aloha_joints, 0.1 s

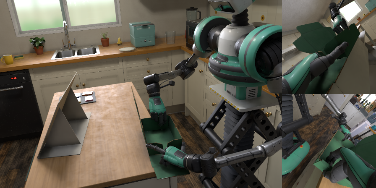R joints 14 41 -32 117 65 -80 -48, 333 -113 901, 1 -10 -99, -1 99 -10, 14, tips 17 26 124, 25 55 123, 6 55 123, -10 41 59, -22 41 53. L joints -18 16 -1 102 91 -47 -87, 384 117 844, 38 -48 -79, -48 63 -61, 0, tips 112 -56 59, 21 -43 63, 7 -40 63, -17 -145 97, -24 -37 54. Torso joints 360. Base. Camera 602 919 1516, -16 -91 -39, -98 20 -8
[-0.313, 0.286, -0.020, 1.784, 1.594, -0.823, -1.523, 0.00, 0.112, -0.056, 0.059, 0.021, -0.043, 0.063, 0.007, -0.040, 0.063, -0.017, -0.145, 0.097, -0.024, -0.037, 0.054, 0.248, 0.717, -0.565, 2.043, 1.135, -1.397, -0.846, 0.15, 0.017, 0.026, 0.124, 0.025, 0.055, 0.123, 0.006, 0.055, 0.123, -0.010, 0.041, 0.059, -0.022, 0.041, 0.053, 0.360, 0.000, 0.000, 0.000]

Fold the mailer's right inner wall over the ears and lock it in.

[-0.311, 0.282, -0.024, 1.775, 1.597, -0.826, -1.537, 0.00, 0.111, -0.056, 0.059, 0.021, -0.043, 0.063, 0.007, -0.040, 0.065, -0.013, -0.144, 0.098, -0.024, -0.038, 0.055, 0.251, 0.714, -0.567, 2.041, 1.135, -1.398, -0.846, 0.00, 0.016, 0.034, 0.122, 0.025, 0.054, 0.123, 0.006, 0.054, 0.122, -0.010, 0.041, 0.058, -0.021, 0.042, 0.053, 0.360, 0.000, 0.000, 0.000]
